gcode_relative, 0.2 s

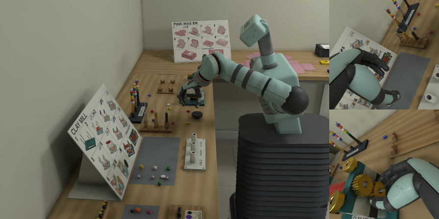R 447 -304 63, -8 97 -21, 91 -2 -41, 27, tips 14 19 104, 20 59 105, 5 59 106. L 452 360 228, 0 0 -100, -90 43 0, 40, tips 12 -13 104, 20 -66 105, 5 -66 105. Base. Camera 419 1576 783, 10 -90 -43, -99 -10 -2

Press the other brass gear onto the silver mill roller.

T1 G91 G1 X0.2 Y-0.7 Z0.5 A0.0 B0.0 C0.0 S29.5
T1 M100 (thumb) 0.1 -2.7 0.4
T1 M100 (index) 0.4 1.2 0.1
T1 M100 (middle) 0.0 1.4 0.4
T2 G91 G1 X0.0 Y0.0 Z0.0 A0.0 B0.0 C0.0 S39.9
